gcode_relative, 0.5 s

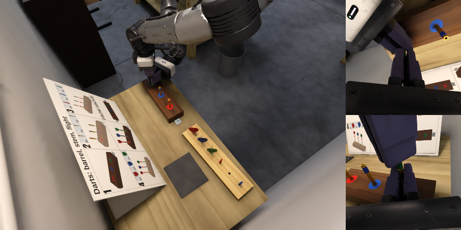R 522 51 70, 92 40 0, 40 -92 0, 7. L 522 51 119, 0 0 -100, 51 86 0, 5. Camera 687 592 702, -21 -47 -86, -86 50 -6

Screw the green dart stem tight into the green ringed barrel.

T1 G91 G1 X0.0 Y0.0 Z0.0 A0.0 B0.0 C0.0 S0.3
T2 G91 G1 X-0.2 Y-0.2 Z0.8 A0.0 B0.0 C-26.5 S19.9
